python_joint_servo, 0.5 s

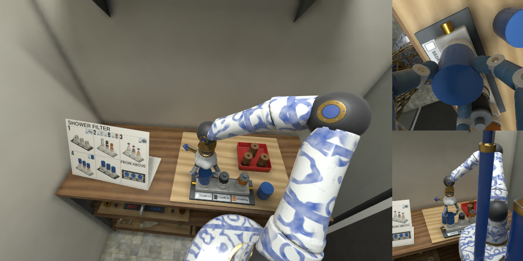R joints 30 41 66 125 -51 49 124, 396 150 156, -1 1 -100, 57 -82 -1, 51, tips 0 -33 146, 31 9 145, -25 25 146. Torso joints 556. Base. Head 5 47. Camera 20 158 820, 68 5 -73, 8 -100 0
arm.servo_j([0.517, 0.717, 1.151, 2.175, -0.898, 0.862, 2.167])
arm.gripper.move(0.051)
arm.move_thumb(0.000, -0.033, 0.146)
arm.move_index(0.031, 0.009, 0.145)
arm.move_middle(-0.025, 0.025, 0.146)
torso.move(0.556)
base.move(0.000, 0.000, 0.000)
head.move(0.079, 0.822)

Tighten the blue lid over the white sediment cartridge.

arm.servo_j([0.502, 0.688, 1.119, 2.179, -0.867, 0.834, 2.279])
arm.gripper.move(0.036)
arm.move_thumb(0.000, -0.020, 0.142)
arm.move_index(0.010, 0.018, 0.141)
arm.move_middle(-0.017, -0.001, 0.140)
